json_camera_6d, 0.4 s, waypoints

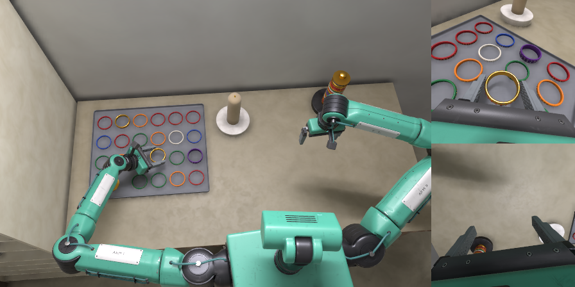R 360 -18 1335, 0 41 91, -99 13 -6, 110. L -243 49 1593, 67 -18 72, 56 76 -34, 67. Base. Camera 2281, 0 -41 -91
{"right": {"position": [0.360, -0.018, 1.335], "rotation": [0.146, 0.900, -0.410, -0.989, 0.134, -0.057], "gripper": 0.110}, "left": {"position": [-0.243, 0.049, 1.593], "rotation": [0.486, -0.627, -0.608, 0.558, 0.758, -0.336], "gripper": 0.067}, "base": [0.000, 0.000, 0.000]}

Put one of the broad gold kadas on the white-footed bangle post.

{"right": {"position": [0.360, -0.017, 1.335], "rotation": [0.146, 0.901, -0.409, -0.989, 0.134, -0.058], "gripper": 0.110}, "left": {"position": [-0.182, -0.051, 1.483], "rotation": [0.514, -0.579, -0.633, 0.461, 0.809, -0.366], "gripper": 0.056}, "base": [0.000, 0.000, -0.001]}
